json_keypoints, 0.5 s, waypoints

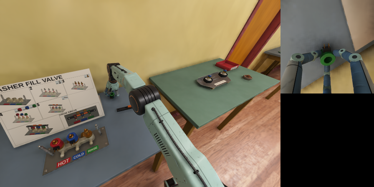R 702 195 963, 18 20 -96, 79 56 26, 37, tips 0 -26 145, 23 12 146, -24 13 146. Base. Camera 53 182 1516, 70 -25 -67, -33 -94 0
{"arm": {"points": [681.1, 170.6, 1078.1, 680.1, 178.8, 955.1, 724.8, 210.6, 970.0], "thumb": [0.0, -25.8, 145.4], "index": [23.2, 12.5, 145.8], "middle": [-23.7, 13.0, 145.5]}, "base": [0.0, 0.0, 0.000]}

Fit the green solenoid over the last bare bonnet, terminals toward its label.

{"arm": {"points": [670.0, 168.9, 1100.1, 674.8, 181.4, 979.1, 707.4, 205.0, 990.0], "thumb": [0.0, -15.5, 141.4], "index": [7.1, 5.4, 138.8], "middle": [-7.5, 4.6, 138.7]}}
